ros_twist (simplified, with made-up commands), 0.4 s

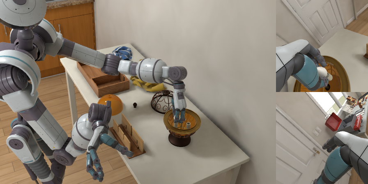R 490 -588 479, 69 -68 -25, -70 -72 0, 119, tips 21 -14 152, 30 130 154, 6 130 155. L 795 11 190, -2 3 -100, -24 97 3, 30, tips 21 -31 153, 34 -81 154, 8 -82 154. Base. Camera 558 -1369 1379, 1 80 -59, 100 1 2

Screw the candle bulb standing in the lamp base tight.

right_twist: {linear: {x: 0.000, y: 0.000, z: 0.000}, angular: {x: 0.00, y: 0.00, z: 0.00}}
right_gripper: {position: 0.119}
right_thumb: {thumb_x: 0.000, thumb_y: 0.000, thumb_z: 0.000}
right_index: {index_x: 0.000, index_y: 0.000, index_z: 0.000}
right_middle: {middle_x: 0.000, middle_y: 0.000, middle_z: 0.000}
left_twist: {linear: {x: -0.002, y: 0.002, z: 0.000}, angular: {x: 0.28, y: -0.61, z: 1.12}}
left_gripper: {position: 0.031}
left_thumb: {thumb_x: 0.000, thumb_y: 0.000, thumb_z: 0.000}
left_index: {index_x: 0.000, index_y: -0.005, index_z: 0.000}
left_middle: {middle_x: 0.003, middle_y: -0.002, middle_z: 0.000}
cmd_vel: {linear: {x: 0.000, y: 0.000}, angular: {z: 0.000}}
